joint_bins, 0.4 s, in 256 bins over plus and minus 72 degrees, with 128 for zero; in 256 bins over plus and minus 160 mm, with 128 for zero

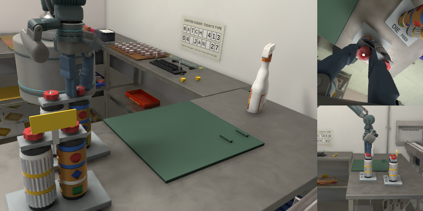R joints 36 42 87 0 50 145, 528 -369 191, 0 0 -100, -2 -100 0, 32. Torso joints 249. Camera 1083 -844 477, -48 78 -41, 83 55 7

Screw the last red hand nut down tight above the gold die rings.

129 127 130 129 127 160 64 128
